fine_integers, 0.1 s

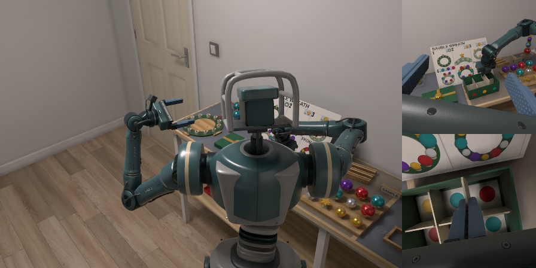R 503 -169 917, 30 -26 -92, -67 -74 0, 2. L 324 264 1253, 51 -86 -7, -83 -46 -32, 110. Base. Camera -902 45 1915, 84 11 -53, 10 -99 -6
50291,-16929,91703,27453,-10622,5724,184,32353,26375,125349,15562,-12625,17509,11000,0,0,0

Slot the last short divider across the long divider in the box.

50291,-16929,89203,27463,-10619,5719,294,32355,26377,125350,15561,-12626,17510,11000,-24,-3,5
